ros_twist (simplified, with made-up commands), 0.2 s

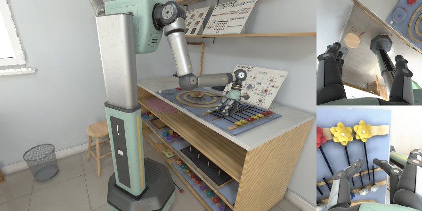R 229 -560 867, -30 6 -95, -84 46 29, 20, tips 0 -21 145, 23 98 133, 0 17 146, -23 103 129. L 410 329 1320, 0 0 -100, 0 -100 0, 126, tips 0 76 145, 23 -74 147, 0 -74 147, -23 -74 147. Base. Camera -782 -694 1308, 77 50 -38, 54 -84 -2

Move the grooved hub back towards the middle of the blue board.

right_twist: {linear: {x: 0.017, y: 0.020, z: 0.043}, angular: {x: -0.01, y: 0.01, z: 0.16}}
right_gripper: {position: 0.018}
right_thumb: {thumb_x: 0.000, thumb_y: 0.000, thumb_z: 0.000}
right_index: {index_x: 0.000, index_y: 0.000, index_z: 0.000}
right_middle: {middle_x: 0.000, middle_y: 0.000, middle_z: 0.000}
right_ring: {ring_x: 0.000, ring_y: 0.000, ring_z: 0.000}
left_twist: {linear: {x: -0.001, y: 0.004, z: -0.001}, angular: {x: 0.00, y: 0.00, z: 0.00}}
left_gripper: {position: 0.126}
left_thumb: {thumb_x: 0.000, thumb_y: 0.000, thumb_z: 0.000}
left_index: {index_x: 0.000, index_y: 0.000, index_z: 0.000}
left_middle: {middle_x: 0.000, middle_y: 0.000, middle_z: 0.000}
left_ring: {ring_x: 0.000, ring_y: 0.000, ring_z: 0.000}
cmd_vel: {linear: {x: 0.000, y: 0.000}, angular: {z: 0.00}}
